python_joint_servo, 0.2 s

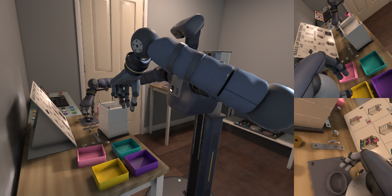R joints 57 54 -57 81 98 -66 -50, 574 -285 35, -1 0 -100, 41 91 0, 63, tips 15 8 124, 24 86 125, 6 86 125, -10 40 66, -21 39 60. L joints 92 74 -67 115 117 -79 -24, 420 249 269, 0 0 -100, -34 94 0, 26, tips 15 -26 124, 24 -67 125, 6 -67 125, -10 -40 66, -21 -39 60. Torso joints 631. Base. Camera 517 762 437, -29 -92 -26, -96 29 3
right.servo_j([0.993, 0.940, -0.996, 1.412, 1.716, -1.161, -0.868])
right.gripper.move(0.063)
right.move_thumb(0.015, 0.008, 0.124)
right.move_index(0.024, 0.086, 0.125)
right.move_middle(0.006, 0.086, 0.125)
right.move_ring(-0.010, 0.040, 0.066)
right.move_little(-0.021, 0.039, 0.060)
left.servo_j([1.601, 1.288, -1.162, 2.015, 2.047, -1.373, -0.424])
left.gripper.move(0.026)
left.move_thumb(0.015, -0.026, 0.124)
left.move_index(0.024, -0.067, 0.125)
left.move_middle(0.006, -0.067, 0.125)
left.move_ring(-0.010, -0.040, 0.066)
left.move_little(-0.021, -0.039, 0.060)
torso.move(0.631)
base.move(0.000, 0.000, 0.000)

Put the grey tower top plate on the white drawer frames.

right.servo_j([0.974, 0.929, -0.997, 1.393, 1.711, -1.142, -0.889])
left.move_middle(0.006, -0.068, 0.125)
left.move_ring(-0.010, -0.041, 0.066)
